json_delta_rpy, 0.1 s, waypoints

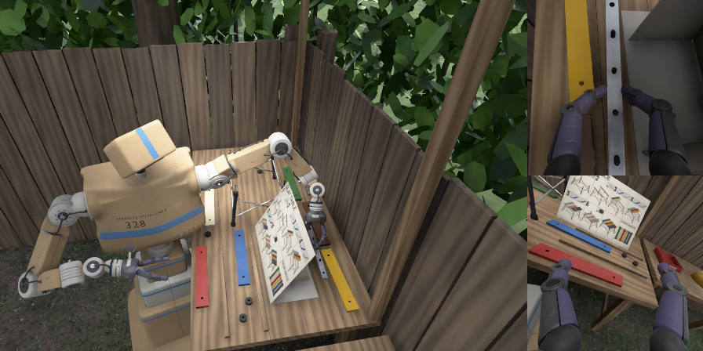R 274 2 157, 23 95 -22, 91 -13 39, 126, tips 0 -74 146, 0 74 147. L 322 622 67, 53 -27 -80, -29 -95 13, 17, tips 0 16 146, 0 -18 146. Base. Camera 1109 27 1151, -73 32 -60, 40 92 1

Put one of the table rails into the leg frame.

{"right": {"position": {"x": -0.3, "y": -0.3, "z": 0.5}, "rotation": {"roll": 0.1, "pitch": -0.1, "yaw": 0.0}}, "left": {"position": {"x": 9.3, "y": 8.5, "z": 67.9}, "rotation": {"roll": -0.4, "pitch": 0.0, "yaw": 0.5}, "grip": 0.01, "thumb": {"thumb_x": 0.0, "thumb_y": -12.1, "thumb_z": -5.1}, "index": {"index_x": 0.0, "index_y": 19.1, "index_z": -8.0}}, "base": {"forward": 0.0, "left": 0.3, "turn_left": -0.1}}
